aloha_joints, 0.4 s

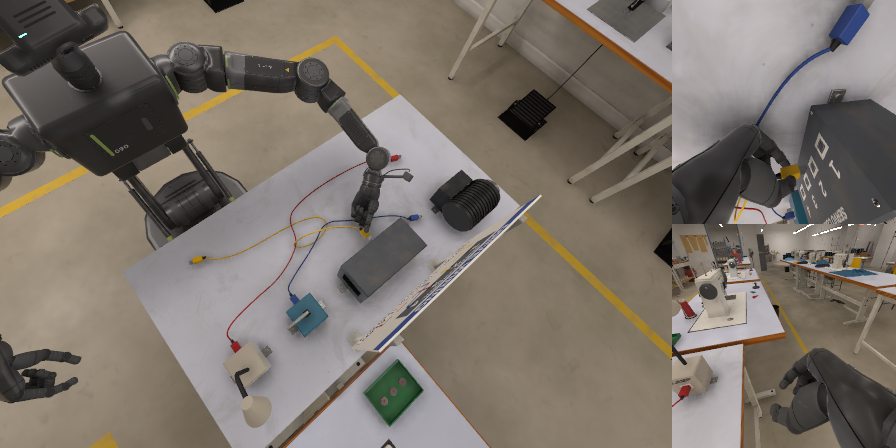R joints 56 81 -32 114 70 -59 78, 538 -362 193, 33 52 -79, 85 -53 1, 12, tips 15 28 125, 15 66 126, 7 44 74, -10 40 66, -22 39 60. L joints 85 59 -89 57 142 -54 104, 665 376 50, 62 -78 -3, 5 0 100, 3, tips 15 -33 124, 16 -58 125, 7 -45 63, -10 -43 56, -22 -41 51. Torso joints 173. Base. Camera 806 38 928, -23 30 -93, 64 76 9
[1.492, 1.021, -1.558, 0.997, 2.483, -0.937, 1.818, 0.03, 0.015, -0.033, 0.124, 0.016, -0.058, 0.125, 0.007, -0.045, 0.063, -0.010, -0.043, 0.056, -0.022, -0.041, 0.051, 0.984, 1.419, -0.551, 1.996, 1.215, -1.028, 1.366, 0.13, 0.015, 0.028, 0.125, 0.015, 0.066, 0.126, 0.007, 0.044, 0.074, -0.010, 0.040, 0.066, -0.022, 0.039, 0.060, 0.173, 0.000, 0.000, 0.000]

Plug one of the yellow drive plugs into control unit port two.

[1.487, 0.991, -1.547, 0.940, 2.492, -0.970, 1.793, 0.01, 0.016, -0.047, 0.119, 0.018, -0.046, 0.121, 0.007, -0.045, 0.063, -0.010, -0.043, 0.056, -0.021, -0.041, 0.051, 0.985, 1.418, -0.551, 1.995, 1.215, -1.029, 1.365, 0.13, 0.015, 0.028, 0.125, 0.015, 0.066, 0.126, 0.007, 0.044, 0.074, -0.010, 0.040, 0.066, -0.021, 0.039, 0.060, 0.173, 0.000, 0.000, 0.000]
